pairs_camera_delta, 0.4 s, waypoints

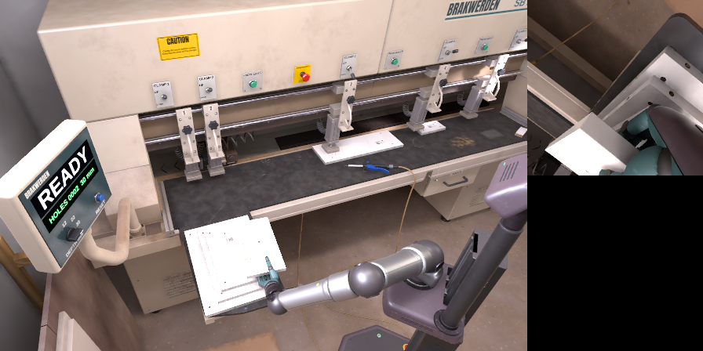R 14 350 1461, -26 -78 57, 1 59 81, 13, tips 16 33 124, 20 61 126, 4 61 125, -13 59 121, -26 55 108. Base. Camera 1327, 0 -77 -64

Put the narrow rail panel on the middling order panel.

position x=-37 y=+72 z=-85 rotation rx=+1.6 ry=-3.7 rz=-3.1 grip=-13 thumb thumb_x=+2 thumb_y=+33 thumb_z=-15 index index_x=-1 index_y=-22 index_z=-9 middle middle_x=+0 middle_y=-8 middle_z=-3 ring ring_x=+0 ring_y=-5 ring_z=-1 little little_x=+0 little_y=-1 little_z=+1
